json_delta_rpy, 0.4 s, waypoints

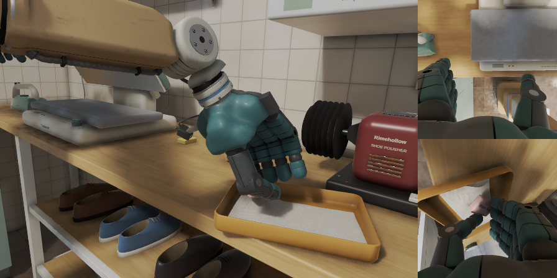R 510 -680 928, 50 -34 -80, 87 26 43, 15, tips 0 -24 180, 43 17 184, 14 17 184, -14 17 184, -43 17 184. L 441 406 1135, 41 0 -91, 0 -100 0, 156, tips 0 97 180, 43 -93 183, 14 -93 183, -14 -93 183, -43 -93 183. Camera 68 -901 1115, 74 63 -24, 65 -76 3

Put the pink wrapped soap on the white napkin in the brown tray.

{"right": {"position": {"x": 0.3, "y": 5.6, "z": -12.0}, "grip": 0.00, "thumb": {"thumb_x": 0.0, "thumb_y": 10.1, "thumb_z": -3.8}, "index": {"index_x": 0.0, "index_y": -4.6, "index_z": -1.7}, "middle": {"middle_x": 0.0, "middle_y": -5.6, "middle_z": -1.7}, "ring": {"ring_x": 0.0, "ring_y": -5.4, "ring_z": -1.6}, "little": {"little_x": 0.0, "little_y": -5.4, "little_z": -1.6}}, "left": {"position": {"x": -0.1, "y": 0.2, "z": -0.1}, "rotation": {"roll": 0.1, "pitch": 0.1, "yaw": 0.2}}}
